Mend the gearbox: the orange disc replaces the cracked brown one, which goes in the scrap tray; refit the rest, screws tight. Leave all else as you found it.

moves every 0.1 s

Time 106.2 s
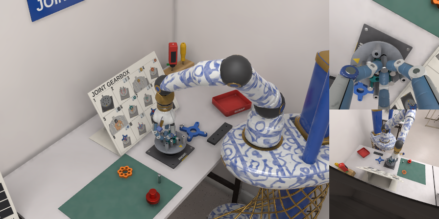C538 R497758538500600500426500567009t500488646i511506647m489506647e550653494

R500480500500499500500
R500479500
R500481500
R500484500
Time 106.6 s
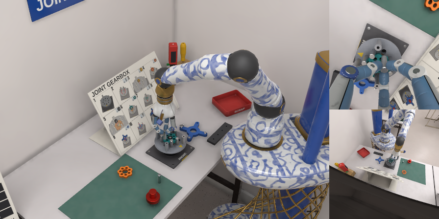C538 R497749538500600500425500567009t500488646i511506647m489506647e555650495

R500490500e503499498
hold
hold
hold
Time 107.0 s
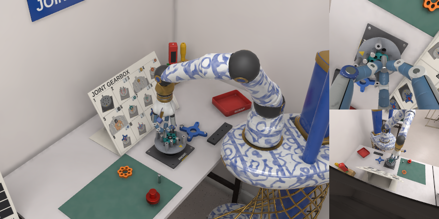C538 R497748538500600500425500567009t500488646i511506647m489506647e556649494

R501498491
R502496478
R503499465501500500500
R504504457
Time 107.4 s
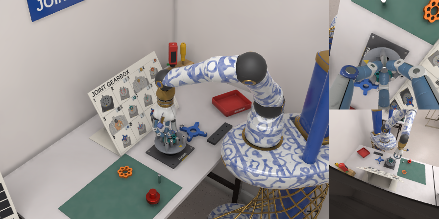C538 R498747528500600501425499567009t500488646i511506647m489506647e560649491

R505513454501501501500e517509477
R505522455i494495496m507496496e512513476
R504527457e508515477
R504529458500500500500t500506497i492494496m508495495
